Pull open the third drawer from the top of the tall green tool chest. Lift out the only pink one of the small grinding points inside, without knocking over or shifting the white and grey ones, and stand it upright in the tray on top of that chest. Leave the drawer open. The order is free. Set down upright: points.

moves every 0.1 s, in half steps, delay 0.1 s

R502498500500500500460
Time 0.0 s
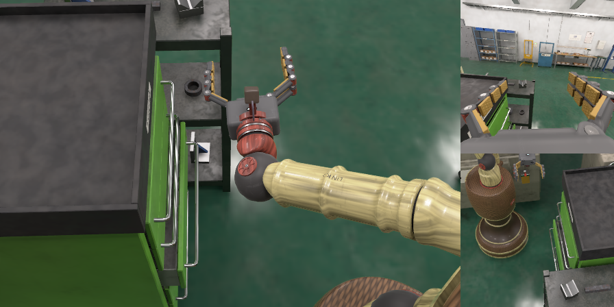C558 R510699428494508600599487507132e596652309

R502508498496498500460
R500526498492496499460
R500546498488494499500
R498564498482492498460
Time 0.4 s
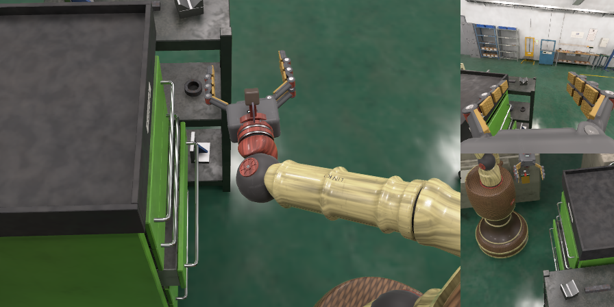C558 R509705428491513599599487510124e596652309

R496580496476490498460
R495592493472488499460
R493600493470488499460
R493604493468488501460
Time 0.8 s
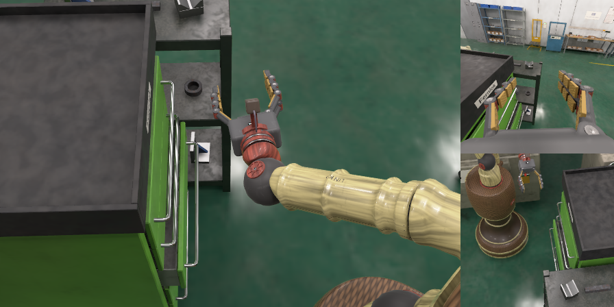C558 R508725426484532593597489521088e594652309

R493606493468488501460
R495604491468490503460
R495604491467490505466
R493604493467490505500
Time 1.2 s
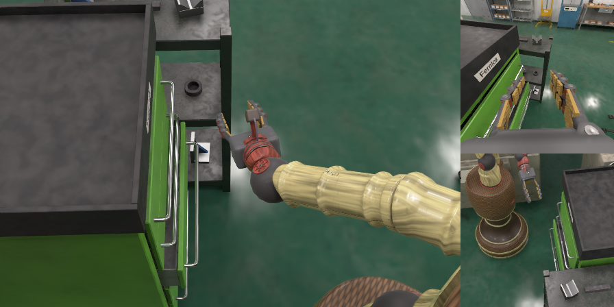C558 R505748425476553581595497530052e588652313

R493606493465490507500
R493604491465492509500
R495604491467494509500
R493602493469494511500
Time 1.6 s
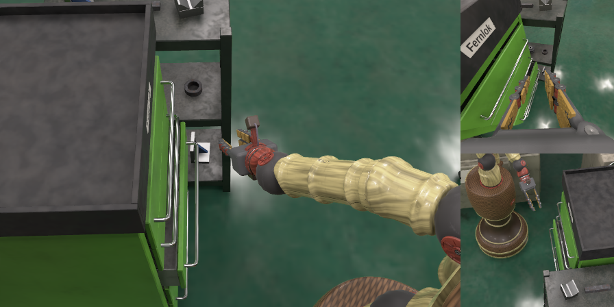C558 R503772423468570564593510535036e579654322

R493604491467494513500
R493602491467494513500
R493602491469494513500
R493604491468496515500
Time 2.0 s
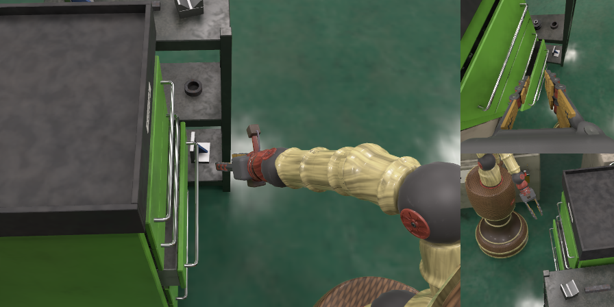C558 R501795421459580543590527534036e572664334

R493602491468498517500
R491602491470498519500
R491602491470500519500
R491600491470500521500
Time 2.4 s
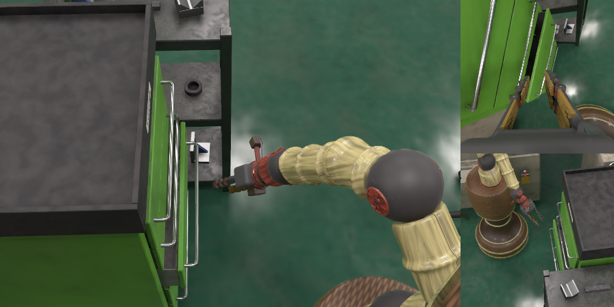C558 R499818420448582523585546526036e566678349

R489600493472500521500
R489600493474502522500
R489598493474502524500
R491596493474504524500
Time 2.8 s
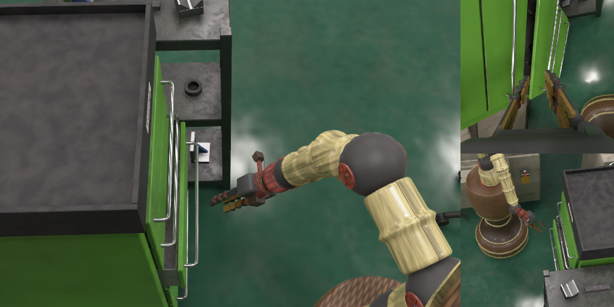C558 R496840418435576505576564513036e562696368

R491592493478504520500
R491586493485502515500
R491576493493502509500
R493566493
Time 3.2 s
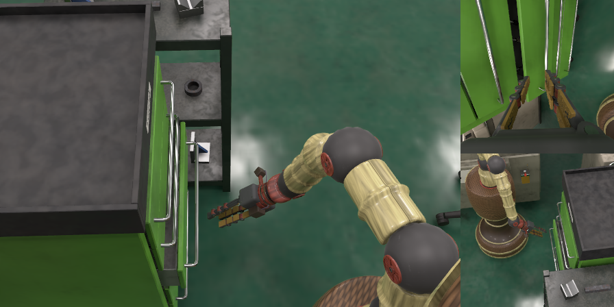C558 R494860417427568497568573503036e559716382

R494554495
R494544497
R496532500
R498520500500500500500
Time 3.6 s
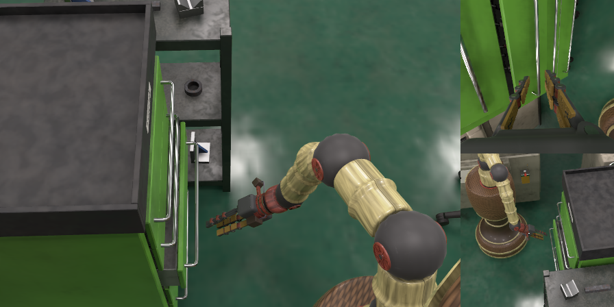C558 R492870417427568497568574503036e557725385

R500510498
R500502498
hold
hold
hold
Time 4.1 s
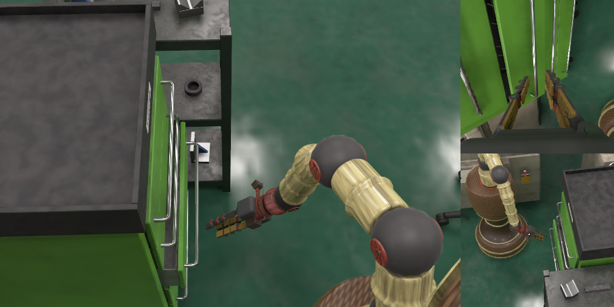C558 R492872417427568497568574503036e557727386

hold
R500496498
R500494496
Re501500490
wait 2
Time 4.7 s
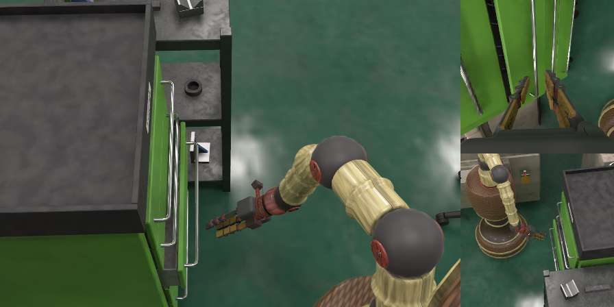C558 R492872416427568497568574503036e557727385

R490504499
R478514498
R466524497
R460528496
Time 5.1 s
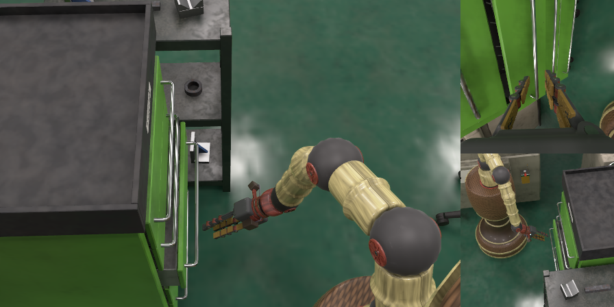C558 R488875416427568497568574503036e554730386

R462528496
R466526497
R472520497
R476514498
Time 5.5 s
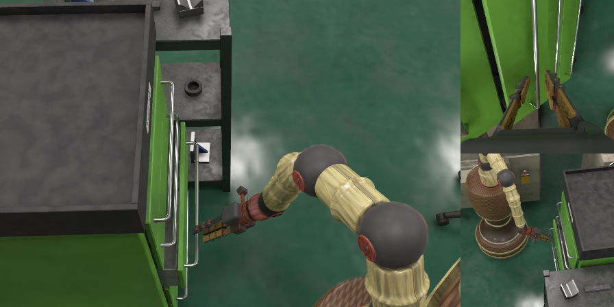C558 R480882416427568497568573502036e548737386

R484508498
R488506497
hold
hold
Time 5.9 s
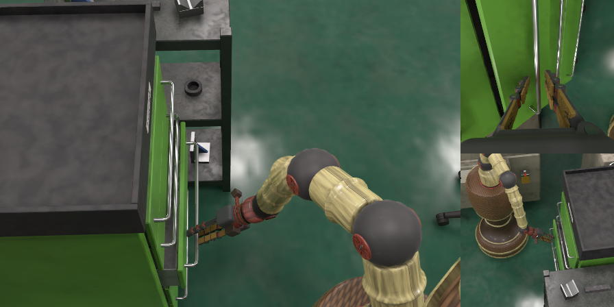C558 R477884416427568497568574503036e546739386

hold
hold
R500496500500500500464
hold
hold
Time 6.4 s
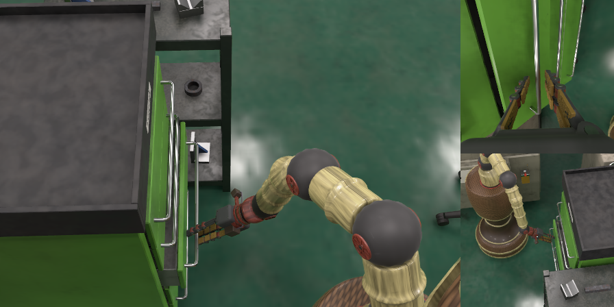C558 R477884416427568497568574502036e546739386

hold
hold
hold
hold
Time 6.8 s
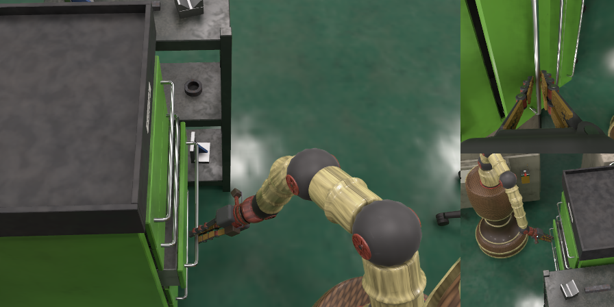C558 R477884416427568497568573502011e546739386

hold
hold
hold
hold
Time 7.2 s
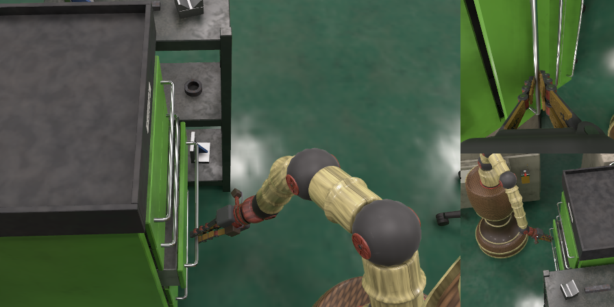C558 R477884416427568497568573502011e546739386

hold
R506494499
R516494498
R530494499
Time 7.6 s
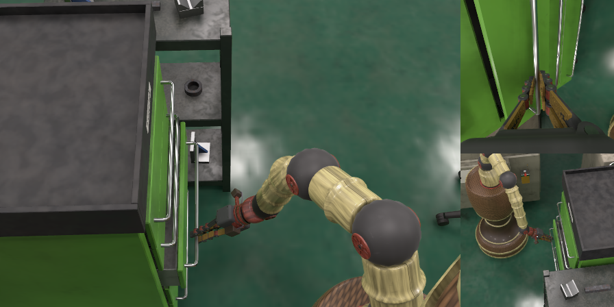C558 R478884416427568497568573502011e547739386

R542494498
R552494499
R560494498
R568494499500500498500
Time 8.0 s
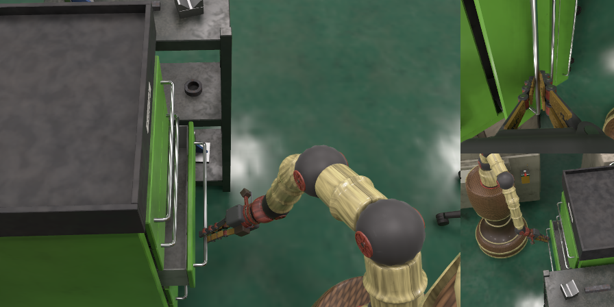C558 R487884416426568497568574502011e553738388

R576494499
R586494500500500496500e552490507
R594494501
R596494501
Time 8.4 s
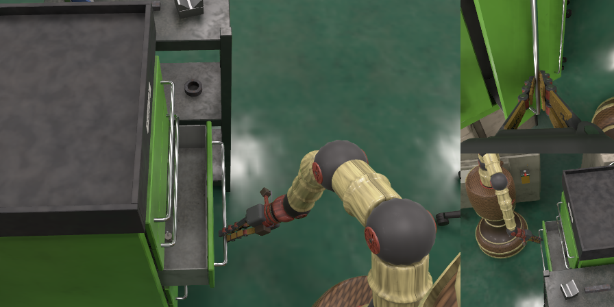C558 R504884417427568496568573503011e564737390

R596494501500502496500
R596494501
R596494501503502494500
R592494501
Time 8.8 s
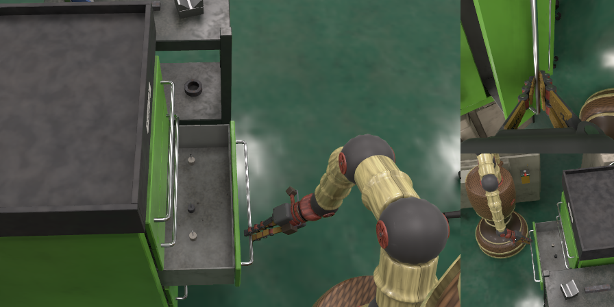C558 R524884417428569496569572502011e577735393

R586494502
R580494502502502496500
R572494501
R562494502502502496500
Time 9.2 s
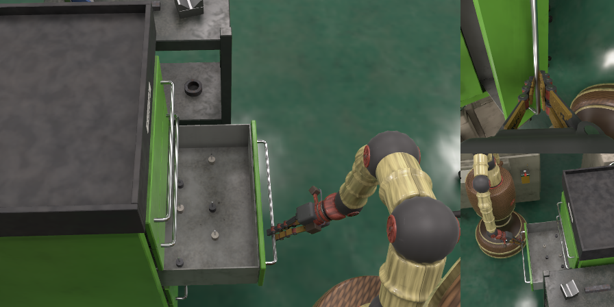C558 R540884418429570496570572503011e589735394

R554494501
R548494503502502496500
R540494502
R530494501
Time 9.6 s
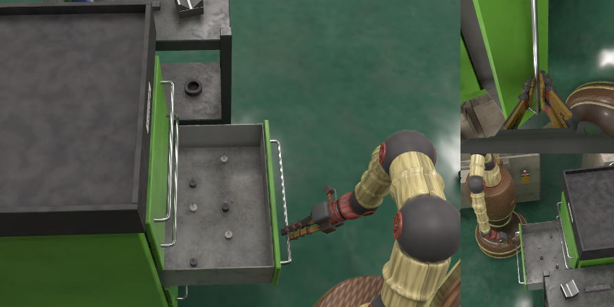C558 R550884418429570496570571502011e596734394

R524494502
hold
R510494501502500496500
hold
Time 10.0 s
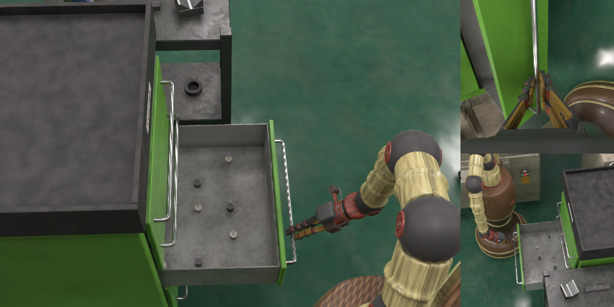C558 R552884418429571497571571502011e597734394

hold
R500496498500500500500
hold
hold
hold
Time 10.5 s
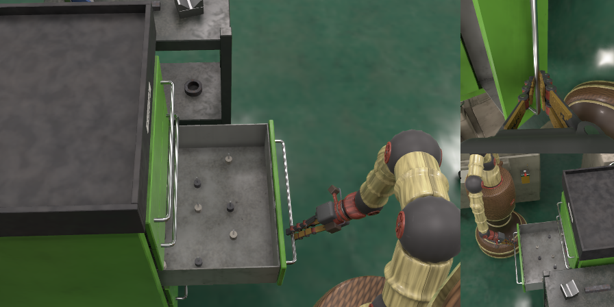C558 R552884418430571496571571502011e597734394

R500496498500500500529
hold
hold
hold
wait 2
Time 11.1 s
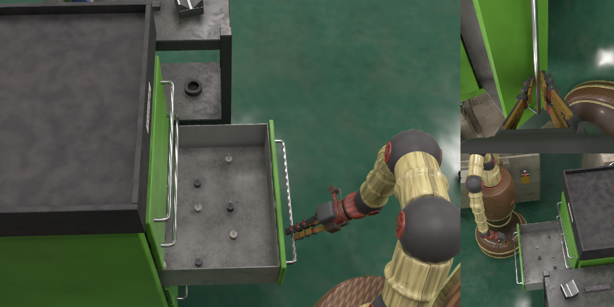C558 R552884418430571496571571502023e597734394

hold
hold
R502496498
R514486499502500498500
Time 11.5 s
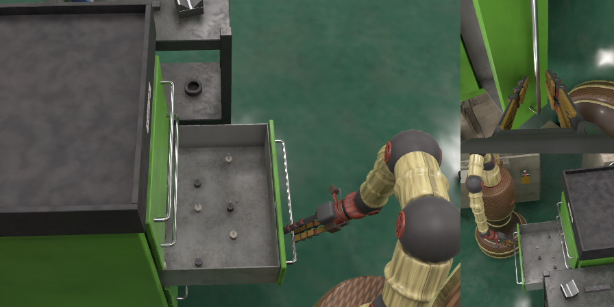C558 R552884418430571496571571502040e597734394

R530472503
R540454502504498498500
R540440500506494501500
R528426501514486501500
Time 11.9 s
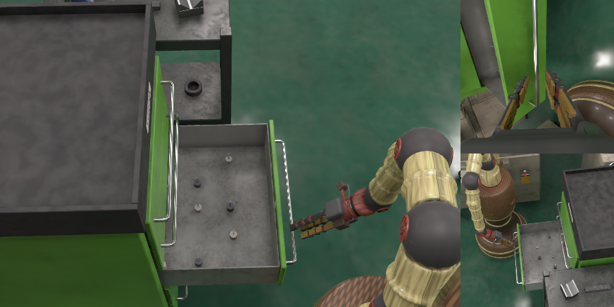C558 R559875419430572498571570506040e602726391

R512416501522478502500
R492412503526474503500
R475414508528474503500
R454426516528474505500
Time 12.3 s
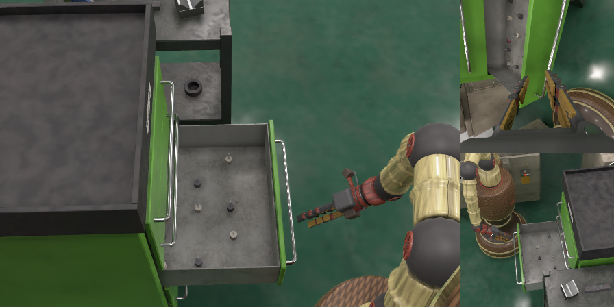C558 R559857420430571499567567531040e599711383

R438442522528472505500
R425464527528472505500
R421480530528474505500
R419490530528474505500
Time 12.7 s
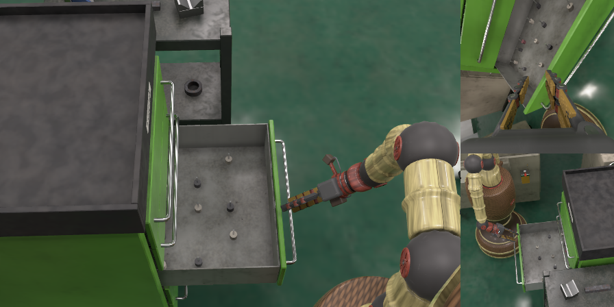C558 R543849426428569499557560557040e590708381

R417494530528476505500
R415496530528476505500
R417498530528476503500
R417502528530474503500
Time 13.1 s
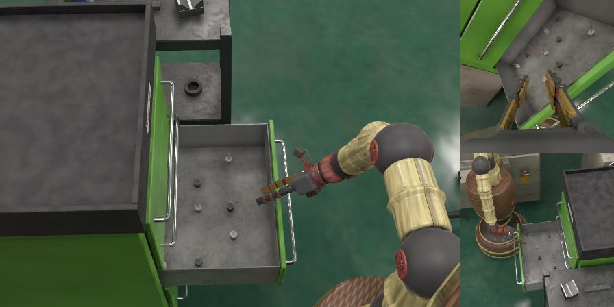C558 R524849433426568499542547577040e580711382

R415508524530474505500
R415516522530476505500
R418524518528476505500
R420530512528476505500
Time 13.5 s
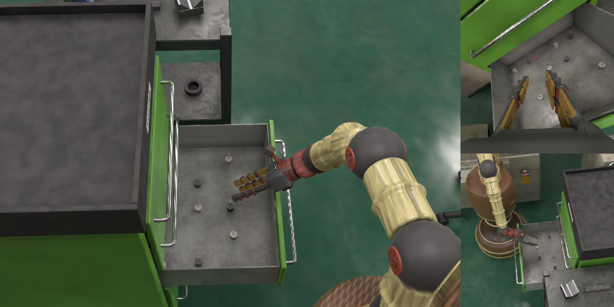C558 R506853437424565498524530592040e570719384

R423536511530476503500
R425544505530476503500
R428550501530476503500
R428556497526480505500
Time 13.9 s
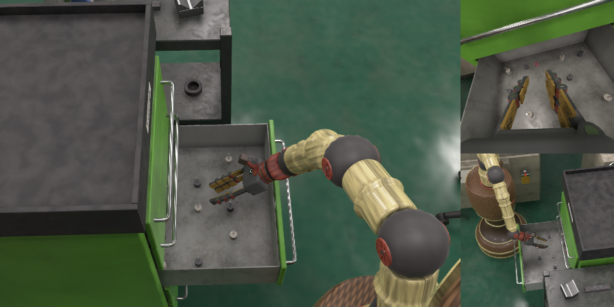C558 R489863439423564497504510599040e561731386

R428558497520484504500
R430560495512490501500
R430558497
R436552496
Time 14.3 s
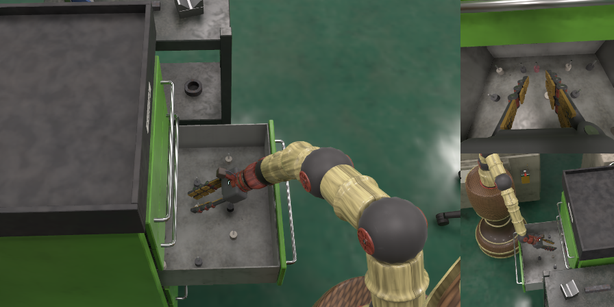C558 R473876438423563496495501600040e551745388

R444546497
R456536498
R466530497
R474520497
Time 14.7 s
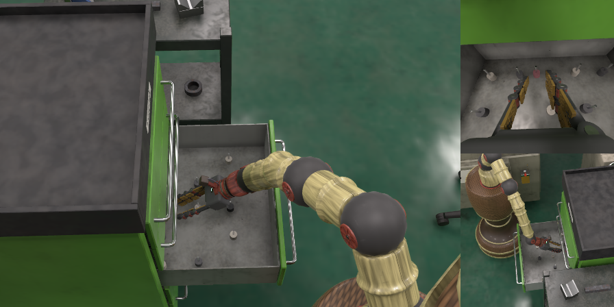C558 R462885438422563496496501600040e545754389

R482514498
R492504499
hold
R500496500
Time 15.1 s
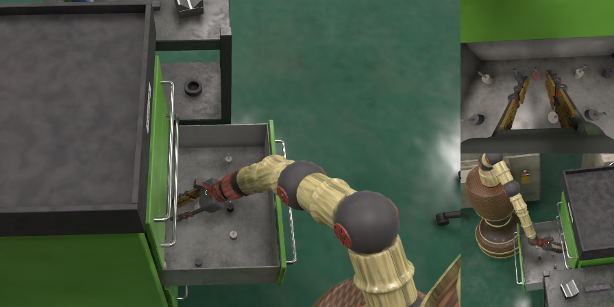C558 R459887438422563497496500600040e543756389

hold
hold
R490504495
R478514494
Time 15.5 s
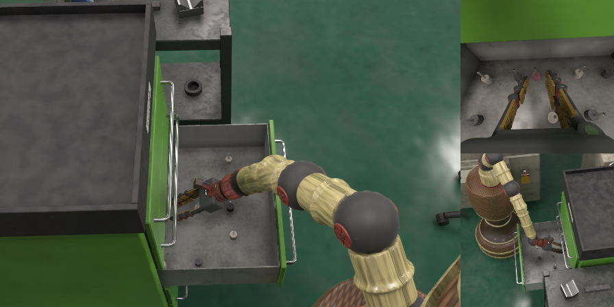C558 R459887438422563497496500600040e542757389

R471524493
R467528493
R468522495
R474518495
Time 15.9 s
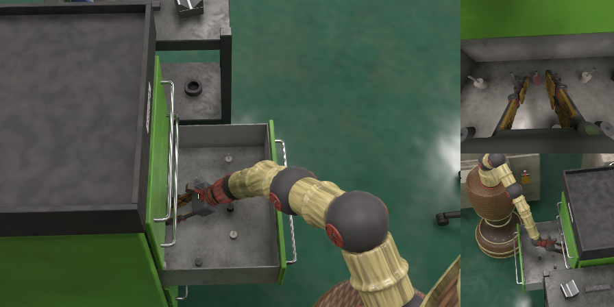C558 R452894436423563496496501600040e538764388

R482510498
R488508497
R492502499
Re501514494
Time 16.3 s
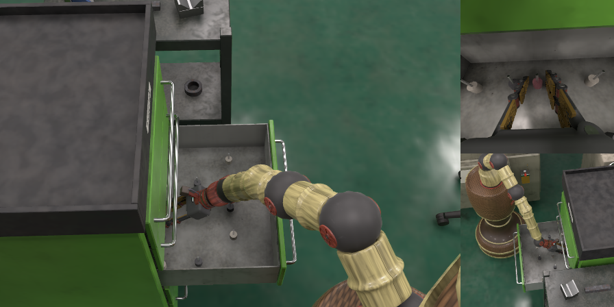C558 R448896436422563497496500600040e536767388

hold
hold
hold
hold
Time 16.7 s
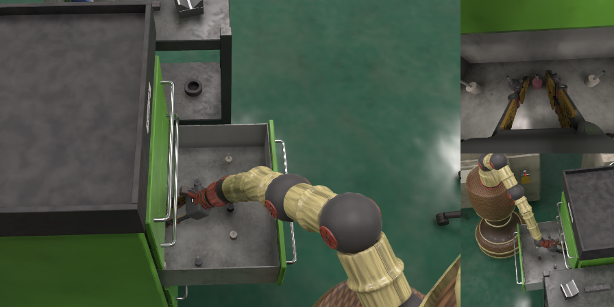C558 R448896436423563497496500600040e537768387

R500496498500500500479
hold
hold
hold
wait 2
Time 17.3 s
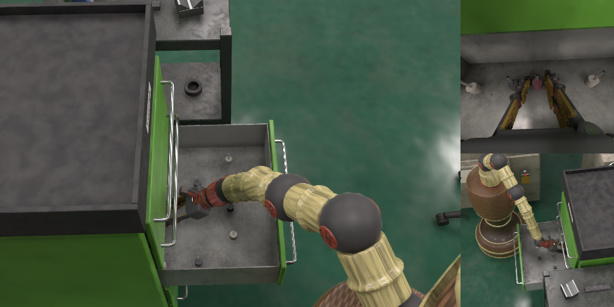C558 R448896436423563497496501600027e537768387

hold
hold
R500496498502500500495
hold
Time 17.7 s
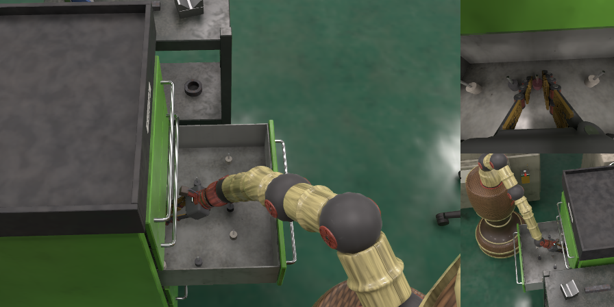C558 R448896436423563497496500600023e537768387

hold
hold
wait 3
R512486499
R526476499
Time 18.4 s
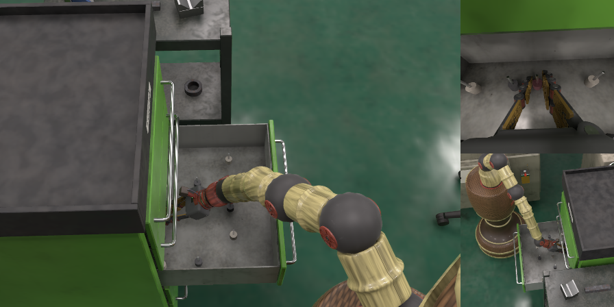C558 R449896436423563497496500600023e537767387

R538464500
R549458497
R560448500
R570440499
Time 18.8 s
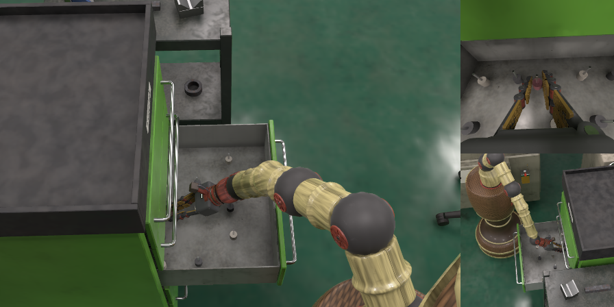C558 R460887437422563498497499600023e544757387

R578432500
R580428500
R570418501498498500500
R554406503
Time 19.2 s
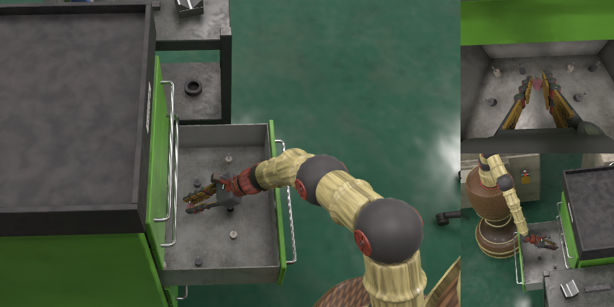C558 R476872437422563498497499600023e554741385

R531396507
R514392505
R503388506
R499386508
